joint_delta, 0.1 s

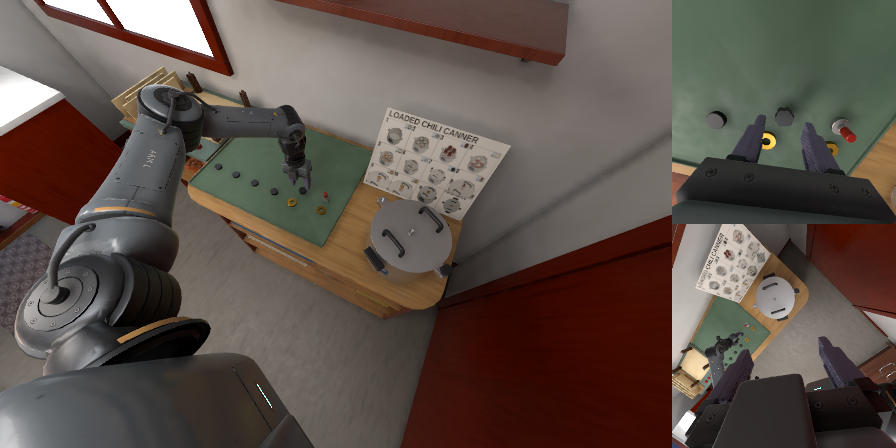R joints 153 1 -138 52 74 110 -54, 450 -13 745, 16 11 -98, -31 -94 -16, 94. L joints 89 61 -123 71 -58 10 -47, 477 542 69, 0 0 -100, 49 -87 0, 50. Torso joints 766. Base. Head 47 63. Camera 203 46 789, 31 33 -89, 73 -68 0

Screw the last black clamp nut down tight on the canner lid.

L463482502474530504502500 B500500500
